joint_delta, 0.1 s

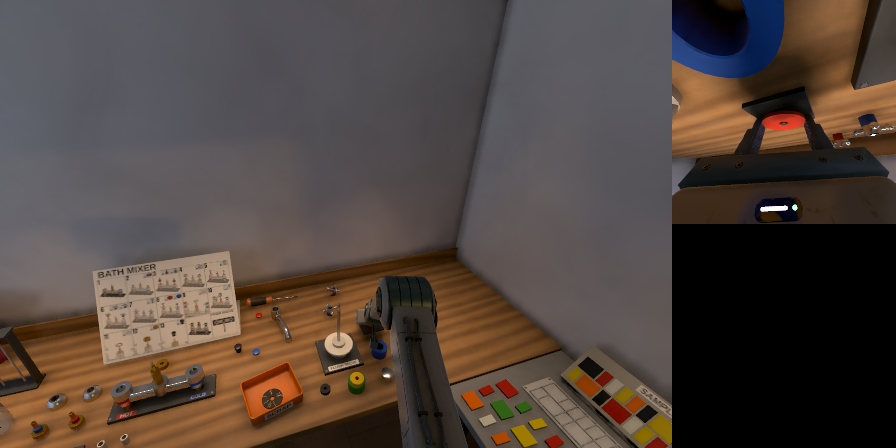R joints 10 69 1 74 11 -3 -12, 804 -125 25, 64 -10 -76, 17 99 0, 56. Torso joints 595. Base. Camera 14 135 839, 88 -15 -45, -16 -99 0

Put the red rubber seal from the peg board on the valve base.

R499492499505500502501488 B500500500
